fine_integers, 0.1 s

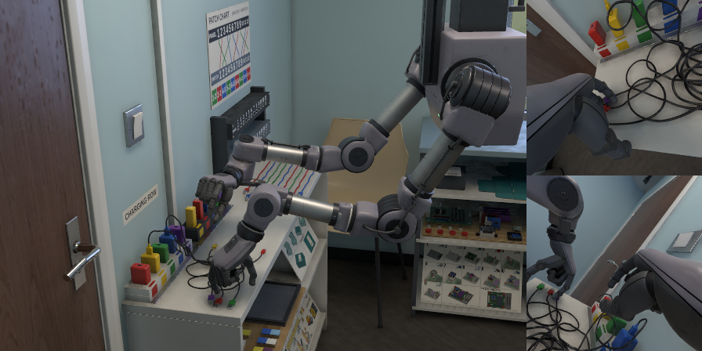R 647 71 141, 27 68 -68, 21 64 74, 8, tips 21 28 125, 22 67 125, 5 34 76, -11 32 67, -26 33 61. L 575 231 25, -14 -5 -99, -94 -30 15, 47, tips 15 -4 123, 24 -89 124, 5 -43 74, -11 -40 66, -27 -38 60. Base. Camera 408 1568 785, 6 -94 -34, -100 -6 -3
64713,7058,14056,4604,26922,11741,773,2100,2754,12457,2221,6660,12545,500,3394,7625,-1058,3230,6715,-2599,3273,6074,57540,23131,2472,24334,-17821,-1258,4679,1511,-425,12286,2433,-8859,12434,500,-4350,7373,-1130,-3988,6560,-2712,-3798,5967,0,0,0

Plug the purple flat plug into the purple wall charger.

64705,7032,14041,4604,26924,11737,790,2074,2736,12437,2245,6653,12547,500,3374,7669,-1011,3167,6789,-2629,3273,6076,58011,23159,2385,24337,-17832,-1246,4687,1537,-472,12289,2466,-8852,12438,500,-4325,7340,-1154,-4014,6492,-2719,-3804,5942,2,6,-1
